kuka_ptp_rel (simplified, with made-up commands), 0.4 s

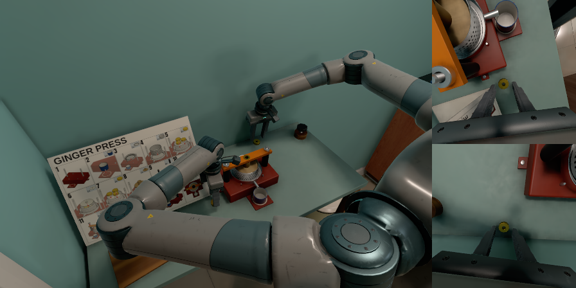R joints 87 26 -107 85 -100 70 -102, 701 -148 46, 14 -4 -99, 26 96 0, 46. L joints 75 44 -92 114 -105 83 -39, 534 213 44, 0 0 -100, -94 33 0, 46. Torso joints 868. Base. Camera 52 491 841, 62 -39 -68, -56 -83 -4

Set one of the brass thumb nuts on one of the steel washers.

R: PTP_REL {A1 -0.08, A2 0.13, A3 -0.03, A4 -0.03, A5 -0.05, A6 -0.10, A7 -0.12}
L: PTP_REL {A1 0.03, A2 -0.16, A3 0.05, A4 0.09, A5 0.03, A6 0.12, A7 0.23}
